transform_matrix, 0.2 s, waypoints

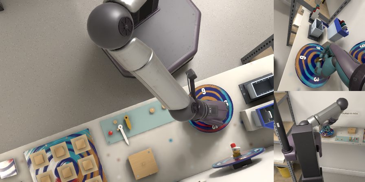R 484 -165 50, 0 0 -100, 64 77 0, 7, tips 18 30 106, 18 61 107, 7 43 71, -10 40 63, -21 39 56. Base. Camera 411 -420 1320, -10 8 -99, 61 79 1
matrix: -0.771 0.636 0.000 0.484 0.636 0.771 0.001 -0.165 0.000 0.001 -1.000 0.050; gripper: 0.007; thumb: 0.018 0.030 0.106; index: 0.018 0.061 0.107; middle: 0.007 0.043 0.071; ring: -0.010 0.040 0.063; little: -0.021 0.039 0.056
base: 0.000 0.000 0.000

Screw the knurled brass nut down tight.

matrix: -0.701 0.713 -0.001 0.483 0.713 0.701 0.001 -0.165 0.001 0.000 -1.000 0.049; gripper: 0.000; thumb: 0.018 0.036 0.104; index: 0.019 0.054 0.104; middle: 0.007 0.043 0.068; ring: -0.010 0.040 0.060; little: -0.021 0.039 0.054
